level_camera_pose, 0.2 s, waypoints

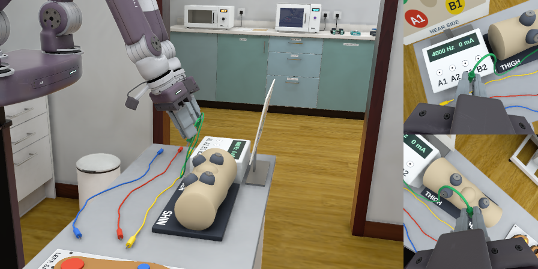R -26 330 1042, 46 89 5, 56 -24 -80, 11. L -9 375 1317, 48 85 -24, -66 16 -74, 11. Base. Camera 1323, 1 31 95, 100 -2 0
R494583511546589505556476420011 L498594579548585476434516426011 B500500500

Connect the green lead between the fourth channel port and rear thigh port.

R504582517551584516551486415000 L503594574556577470440513421000
